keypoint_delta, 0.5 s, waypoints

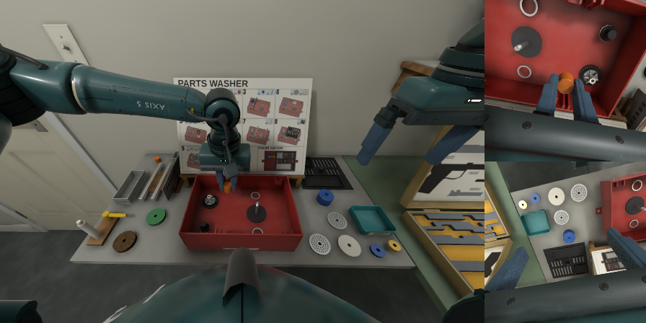R 268 180 212, 0 100 0, -100 0 0, 110. L -38 336 280, 0 100 -1, -100 0 1, 21. Base. Head 0 42. Camera 477, 0 67 74, 100 0 0

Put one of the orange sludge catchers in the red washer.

R500500500500501500500500500 L578556540521500504479500504 B500500500
